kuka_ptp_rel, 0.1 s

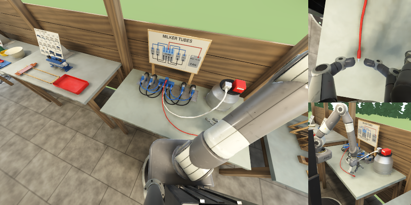R joints 53 31 -5 136 23 15 -87, 269 -299 53, 6 1 -100, 100 1 6, 22, tips 0 -24 158, 30 124 157, 0 21 160, -30 124 157. Torso joints 826. Base. Head 2 56. Camera 12 158 863, 56 2 -83, 3 -100 0

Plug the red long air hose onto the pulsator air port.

PTP_REL {A1 -0.13, A2 0.10, A3 0.03, A4 -0.05, A5 0.14, A6 -0.20, A7 0.22}
GRIP(21.5)
